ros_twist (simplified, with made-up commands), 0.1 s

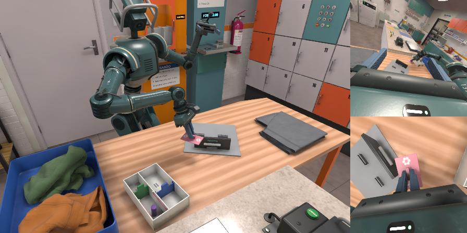R 451 -344 972, 35 -4 -94, -20 -98 -3, 8. L 412 238 1337, 41 -91 -7, -89 -41 21, 110. Base. Camera 634 -1119 1536, -28 82 -50, 95 31 -2

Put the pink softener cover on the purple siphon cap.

right_twist: {linear: {x: -0.033, y: -0.228, z: -0.005}, angular: {x: 0.03, y: 0.03, z: -0.32}}
right_gripper: {position: 0.000}
left_twist: {linear: {x: 0.000, y: 0.000, z: 0.000}, angular: {x: 0.00, y: 0.00, z: 0.00}}
left_gripper: {position: 0.110}
cmd_vel: {linear: {x: 0.000, y: 0.000}, angular: {z: 0.00}}
